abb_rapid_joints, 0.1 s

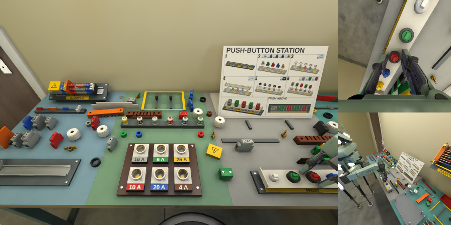R joints 97 101 -77 110 -75 98 -122, 570 -292 57, 0 0 -100, 68 73 0, 35. Torso joints 570. Base. Camera 232 31 484, 67 27 -69, 38 -93 0
MoveAbsJ [96.8,100.8,-77.3,109.8,-75.1,98.1,-121.9], vmax, fine, tool0;
g_MoveTo 34.9;
Set_torso [570.2];
Set_base [0.0,0.0,0.0];

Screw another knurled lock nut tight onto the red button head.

MoveAbsJ [96.3,98.1,-75.4,109.9,-76.8,100.5,-149.3], vmax, fine, tool0;
Set_base [0.0,0.1,0.0];
